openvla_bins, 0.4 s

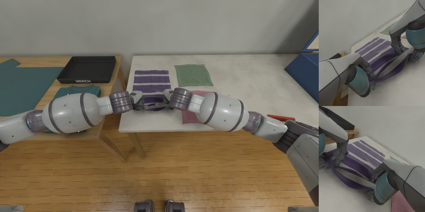R 48 -5 745, -6 54 84, -7 -84 54, 30, tips 21 33 153, 30 83 155, 6 84 155. L -117 6 734, 6 54 84, -6 84 -53, 11, tips 23 -47 150, 30 -77 153, 6 -80 153. Base. Head 0 54. Camera 624, 0 -58 -81

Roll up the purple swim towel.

128 131 126 128 128 128 49 128 133 127 128 125 128 128 126 128 128 131 127 128 128 128 52 128 137 130 128 123 129 128 127 129 128 128 128 128 128
